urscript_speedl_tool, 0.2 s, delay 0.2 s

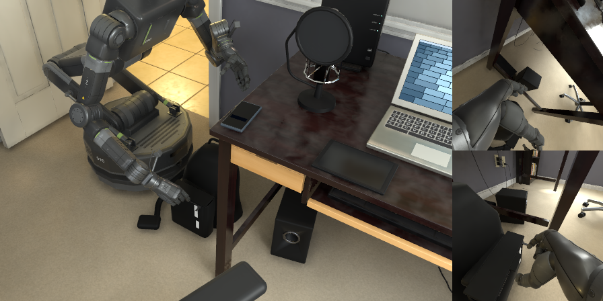R -156 1258 1212, 27 87 42, 84 0 -54, 40, tips 15 9 124, 15 85 126, 6 43 74, -10 40 66, -21 39 60. L 54 867 1463, -17 39 -90, -83 -56 -9, 96, tips 15 12 123, 21 -106 124, 4 -106 125, -13 -107 122, -28 -104 102. Camera 1506, 1 64 77, 100 -2 0

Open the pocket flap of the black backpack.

speedl(in_tool([0.001, 0.003, 0.067, 0.00, 0.00, 0.00]), a=5) # right
rq_move(148) # right
set_thumb([0.000, 0.000, 0.000]) # right
set_index([0.000, 0.000, 0.000]) # right
set_middle([0.000, 0.000, 0.000]) # right
set_ring([0.000, 0.000, 0.000]) # right
set_little([0.000, 0.000, 0.000]) # right
speedl(in_tool([0.000, 0.000, 0.000, 0.00, 0.00, 0.00]), a=5) # left
rq_move(0) # left
set_thumb([0.000, 0.000, 0.000]) # left
set_index([0.000, 0.000, 0.000]) # left
set_middle([0.000, 0.000, 0.000]) # left
set_ring([0.000, 0.000, 0.000]) # left
set_little([0.000, 0.000, 0.000]) # left
